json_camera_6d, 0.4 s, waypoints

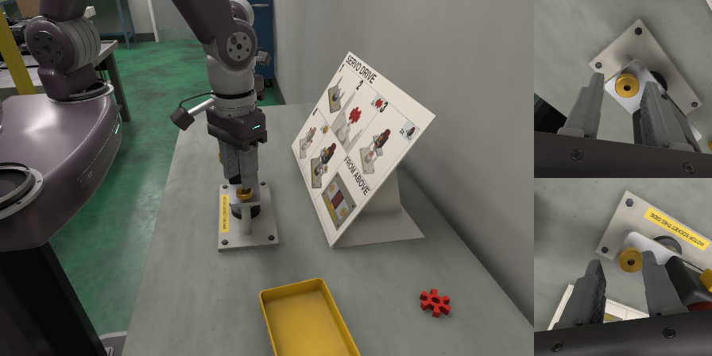R -47 -5 607, 3 84 55, -70 -37 61, 38. L -52 -105 750, 3 83 56, 70 38 -60, 38. Base. Camera 489, -4 -83 -55
{"right": {"position": [-0.047, -0.005, 0.607], "rotation": [-0.713, 0.399, -0.577, -0.701, -0.373, 0.607], "gripper": 0.038}, "left": {"position": [-0.052, -0.105, 0.750], "rotation": [0.710, -0.410, 0.572, 0.703, 0.378, -0.602], "gripper": 0.038}, "base": [0.000, 0.000, 0.000]}

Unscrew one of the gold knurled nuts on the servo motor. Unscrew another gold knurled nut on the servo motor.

{"right": {"position": [-0.047, 0.024, 0.637], "rotation": [-0.719, 0.395, -0.572, -0.695, -0.377, 0.612], "gripper": 0.038}, "left": {"position": [-0.052, -0.065, 0.761], "rotation": [0.716, -0.406, 0.567, 0.697, 0.382, -0.607], "gripper": 0.038}, "base": [0.000, 0.000, 0.000]}
